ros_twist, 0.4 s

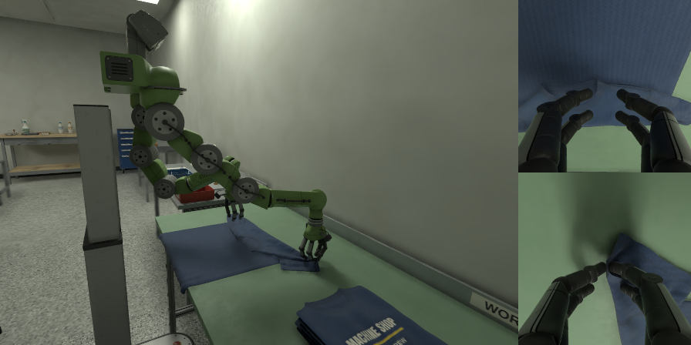R 639 -300 849, 5 0 -100, -100 0 -5, 0, tips 18 -3 143, 18 13 145, -18 31 146, -18 -24 146. L 429 50 940, 10 1 -100, -1 100 1, 33, tips 19 24 147, 18 -25 147, -18 -25 147, -18 25 147. Base. Camera -68 -1086 1435, 47 85 -22, 88 -48 3

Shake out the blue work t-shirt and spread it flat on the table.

right_twist: {linear: {x: 0.000, y: 0.000, z: 0.000}, angular: {x: 0.00, y: 0.00, z: 0.00}}
right_gripper: {position: 0.000}
right_thumb: {thumb_x: 0.000, thumb_y: 0.000, thumb_z: 0.000}
right_index: {index_x: 0.000, index_y: 0.000, index_z: 0.000}
right_middle: {middle_x: 0.000, middle_y: 0.000, middle_z: 0.000}
right_ring: {ring_x: 0.000, ring_y: 0.000, ring_z: 0.000}
left_twist: {linear: {x: 0.009, y: -0.023, z: -0.062}, angular: {x: 0.01, y: -0.62, z: 0.00}}
left_gripper: {position: 0.019}
left_thumb: {thumb_x: 0.000, thumb_y: -0.016, thumb_z: -0.004}
left_index: {index_x: 0.000, index_y: 0.022, index_z: -0.006}
left_middle: {middle_x: 0.000, middle_y: 0.023, middle_z: -0.006}
left_ring: {ring_x: 0.000, ring_y: -0.022, ring_z: -0.006}
cmd_vel: {linear: {x: 0.000, y: 0.000}, angular: {z: 0.000}}
